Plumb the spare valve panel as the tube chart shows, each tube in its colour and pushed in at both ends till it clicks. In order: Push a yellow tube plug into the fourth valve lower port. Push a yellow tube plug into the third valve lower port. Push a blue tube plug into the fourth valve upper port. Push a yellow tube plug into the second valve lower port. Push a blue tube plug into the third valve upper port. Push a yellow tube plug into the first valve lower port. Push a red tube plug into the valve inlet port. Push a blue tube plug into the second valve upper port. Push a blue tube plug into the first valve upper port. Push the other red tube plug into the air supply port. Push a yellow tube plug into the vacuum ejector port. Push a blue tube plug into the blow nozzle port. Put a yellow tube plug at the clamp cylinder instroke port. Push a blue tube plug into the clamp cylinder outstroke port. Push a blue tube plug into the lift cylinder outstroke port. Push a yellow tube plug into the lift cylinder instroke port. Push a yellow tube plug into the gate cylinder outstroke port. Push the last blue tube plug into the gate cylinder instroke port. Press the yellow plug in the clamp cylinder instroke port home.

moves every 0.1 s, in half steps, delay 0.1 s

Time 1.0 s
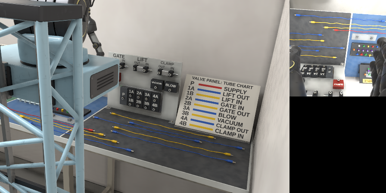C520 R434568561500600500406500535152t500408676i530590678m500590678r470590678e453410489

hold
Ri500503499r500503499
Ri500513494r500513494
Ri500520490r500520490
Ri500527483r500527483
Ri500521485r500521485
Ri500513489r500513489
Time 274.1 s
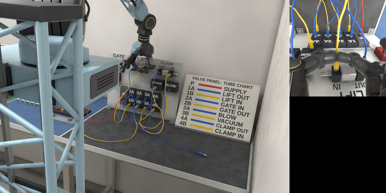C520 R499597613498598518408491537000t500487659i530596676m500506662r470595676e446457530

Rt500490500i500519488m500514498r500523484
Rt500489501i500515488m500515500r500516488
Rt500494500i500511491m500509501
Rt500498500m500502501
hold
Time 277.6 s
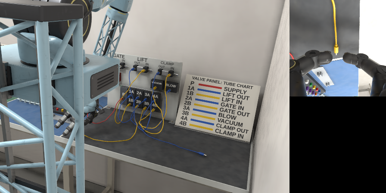C520 R431655557473596508443491418019t500477658i530624657m500520660r470624657e484479534

R494544501498494500500t500503499i500498502m500495498r500498502
R491556502t500501500i500500499m500499500r500500499
R493552502t500502499i500499500m500497499r500499500
R500538502t500506497i500496504m500492496r500497502
R500526498t500500499i500502499m500500501r500503497
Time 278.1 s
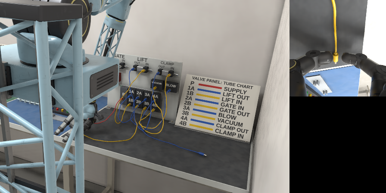C520 R429665558473596506445490417015t500479658i530623658m500518659r470621660e481488537

R500512500t500500501
R500504498500498500500r500507494
R500504498t500498503
Rt500498503
Rt500500503m500498500
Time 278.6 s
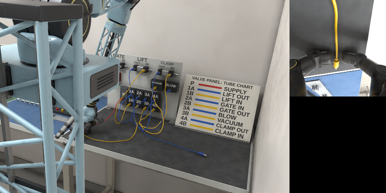C520 R429668558473596507446490417012t500482656i530625657m500517660r470621660e482491537

Rt500503502m500495500
R499502498t500503502m500495500r500502498
Rt500503502m500495500
Rt500503501m500495500
Rt500503501m500495500
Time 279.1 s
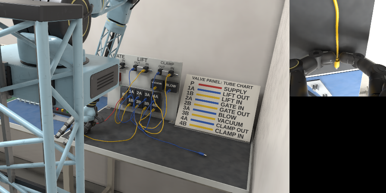C520 R430668558473596507446491417004t500485657i530625657m500512660r470622659e482491537

Rt500503501m500496500
Rt500503501m500495500
R499502498t500504500m500494499
R497496497t500500499m500498499
R497488497t500506496i500498502m500489493r500501499
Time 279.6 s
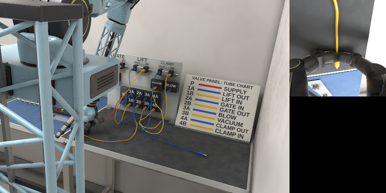C520 R430667558473596507446491417000t500487658i530625657m500508662r470622660e482491537

R499474498t500511493i500494505m500481487r500497502
R500460500t500510494i500491508m500483489r500493506
R502450500t500508496i500492507m500487492r500492506
R500448498i500492506r500494504
R500462500i500492506r500495503
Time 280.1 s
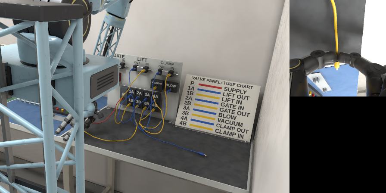C520 R429660557473596506446490417000t500487658i530617664m500507661r470614666e480483536

Ri500494504r500493504
Rr500492505
Rr500492504
Ri500497501r500494503
R501498502500502500500i500496502r500496502
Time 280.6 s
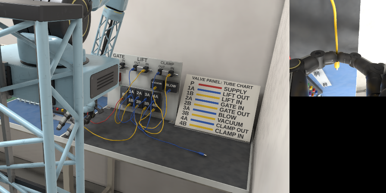C520 R429655558473596506446490417000t500487658i530608670m500507661r470603673e479478535

R505486514500510500500i500495503r500495502
R507468529500520500500i500494503
R513444548500536498500r500496502
R515430565499546498500t500509495m500485490
R517422574499552498500t500511494i500496501m500483489e420420483
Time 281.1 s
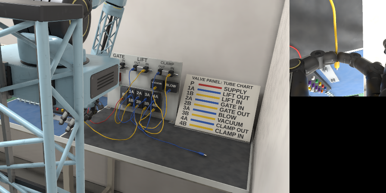C520 R431650563474596510435490425000t500487658i530600674m500507661r470596676e477473533

R515422574497552497500t500512492i500496501m500480486e396424481
R516426568497550497500t500514491i500497501m500478484e385434480
R515428565498546500500t500515490m500475482e378444478
R513432563498544500500e376456478
R514436561499544498500e376468476
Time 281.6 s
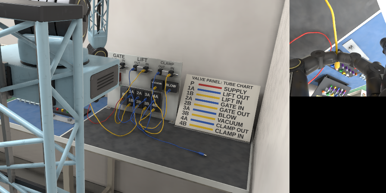C520 R435630581482597518409490461000t500487658i530595676m500507661r470595677e453455529

R513434563497544497500e381478475
R513432563497544497500t500516490e385486474
R516426570497548497500
R519422575499552498500
R520422579496554499500
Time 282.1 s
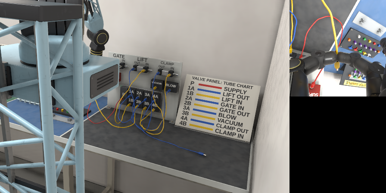C520 R439613598490597521400490500000t500488658i530595676m500507661r470595677e424449523

R523428582496552499500
R525450582498542500500
R526474578500528498500
R527496566500514498500e506546526
R523506551
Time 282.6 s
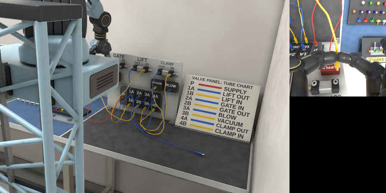C520 R445597618499598521408491538000t500488658i530595676m500507661r470595677e408457522

R514506526
Rt500512492i500498501m500479486r500498500
Rt500509494i500496502m500484490r500497501
Rt500508496i500497501m500486492
R502502500t500508495i500499500r500501500
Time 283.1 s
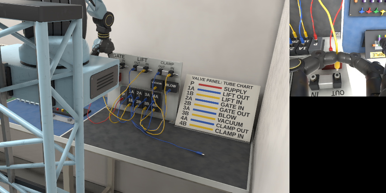C520 R448598625500598521409491540000t500487658i530593677m500507661r470593677e410462525

R501500502498500501500i500502499
R503496511493500504500m500486491
R509492521488500505500
R513494522491500504500
R510498519495500503500r500501499
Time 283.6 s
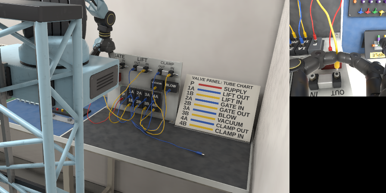C520 R449598627498599517409491541000t500487659i530594676m500507662r470594677e412465527

R505500514
R505504512
R505502512i500501500
R504500507
R502496507t500509494m500485490
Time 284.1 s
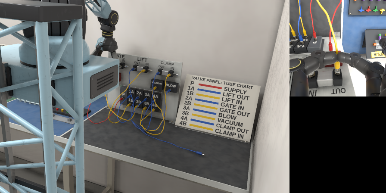C520 R450598630497599514409491541000t500487659i530594676m500507662r470595676e415469530

R502498507t500511493m500483488
Rt500512493m500480487
Rt500513492m500478485
R501498502t500515491m500476483
Rt500516489m500474481
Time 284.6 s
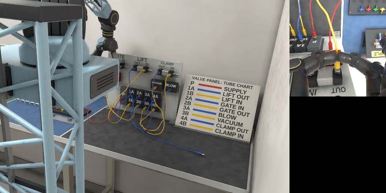C520 R451598631497599514409491541000t500487659i530595676m500507662r470595676e415469530

R503498505
R503498511504500499500
R506496516507502498500
R507496520
R509496521502500499500
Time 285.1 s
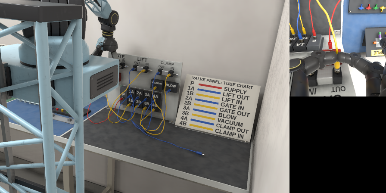C520 R451598632497599516409491541000t500488659i530595676m500507662r470595676e415469530

R510500519
R507498512
R503498505
R499498496
R499498494
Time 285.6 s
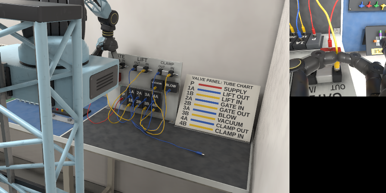C520 R451597633498599517409491541000t500488659i530595676m500507662r470595676e415470530

hold
Rt500513492i500498501m500479486r500498501
Ri500499500m500478485r500499501
Rt500513491i500501500m500478484r500501500
Rt500507494i500510495m500487489r500509495
Rt500497499i500517491m500502496r500517491
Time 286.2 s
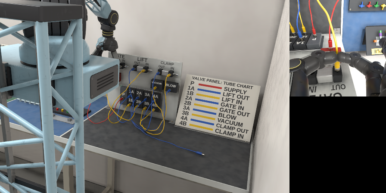C520 R451597632498598517409491541000t500488659i530594677m500507662r470594677e414469530

Rt500490501i500521487m500512498r500522487
Rt500489501i500519487m500513499r500520487
R500498500t500492500i500515489m500511501r500514489
Rm500505501
Rt500499499m500501500
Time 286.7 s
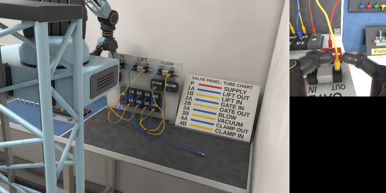C520 R451597632498598517409491541018t500478659i530621660m500519660r470621660e414469530

hold
hold
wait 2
R501496496
R496482483500502500500
R490464465500506498500
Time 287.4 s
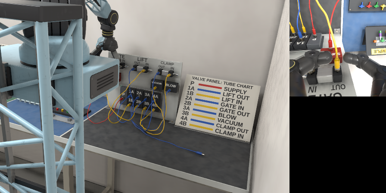C520 R451597632498598517409491541020t500477658i530624657m500520660r470624657e414469530

R487446437502518499500
R495440412502528499500e459416441
R522454394500534498500e469416441
R553476385500536498500
R572498382500538500500
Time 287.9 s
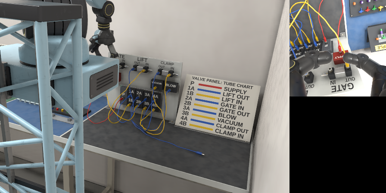C520 R452585612503598519419491558020t500477658i530624657m500520660r470624657e406451518

R579510386498538500500
R588518394499536498500
R594528401499536496500
R600538409499536498500e539494509
R603544414500536498500e549500518
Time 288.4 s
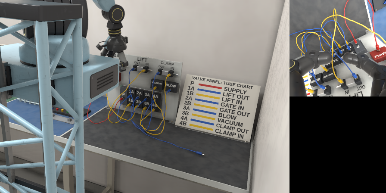C520 R473589585510598519442490581020t500477658i530624657m500520660r470624657e409441512

R606548419500536498500e555508526
R606550421499536496500e558514531
R605550425499536498500e566518535
R605550425500536498500e570522534
R607550423500534498500e576526533
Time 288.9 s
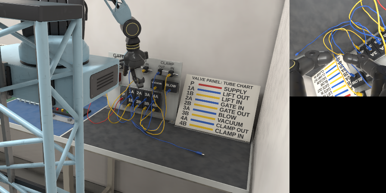C520 R500601565517598515470491595020t500477658i530624657m500520660r470624657e424443518

R605552423501534496500e581530532
R605552425501534496500e583536532
R606556427499536498500e582546534
R606560435499536498500e582556534
R609564442500536498500e584566535
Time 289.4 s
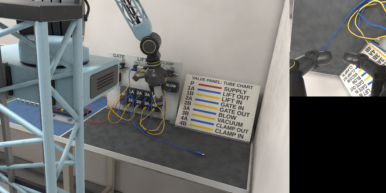C520 R527615546522597509501491600020t500477658i530624657m500520660r470624657e445451527

R609568450501536496500
R610572461499536496500
R608580473499534496500
R603588482500534498500
R589596489500536498500
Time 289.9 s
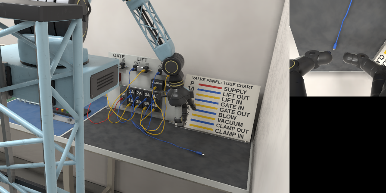C520 R554634535526597500532491594020t500477658i530624657m500520660r470624657e466472535

R570600492501534496500
R538586497501526496500
R514564501500516498500
R503532503500508498500
hold
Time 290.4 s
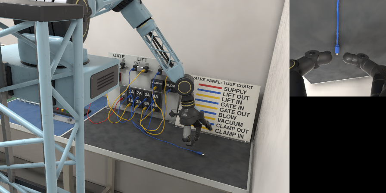C520 R567655533526596493553491584020t500477658i530624657m500520660r470624657e475498540

R500498502
hold
hold
R500504500t500501500
R506522499500496500500
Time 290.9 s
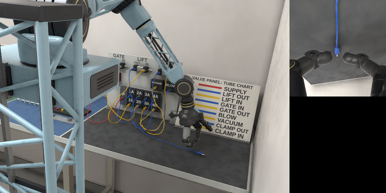C520 R567655533527596493553491584020t500477658i530624657m500520660r470624657e475500540

R513542499500494500500t500504499i500499501m500495498r500498502
R513552499500494500500t500501500i500500499m500499500r500500499
R508550500t500502499m500497499r500499500
R504538499t500506497i500497502m500491496r500495504
R502526500t500499500i500503497m500500501r500502499
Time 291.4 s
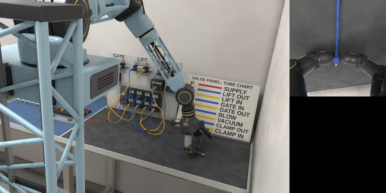C520 R569666533527596494550491586014t500480657i530620661m500517659r470623658e479507540

R500514500t500503499i500503497m500495498r500499502
R500506502t500498503i500505496m500504503r500503498
Rt500497504i500505496
Rt500496505m500504502
Rt500498504i500504496m500499501
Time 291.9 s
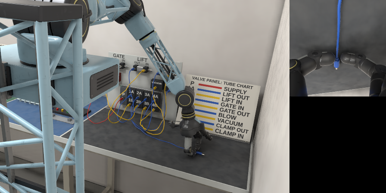C520 R569667533527596494550491586010t500482655i530622660m500516660r470623658e480510540

Rt500503503m500495500
R500504500t500503502
Rt500503502m500495500
Rt500503501m500495500
Rm500495500
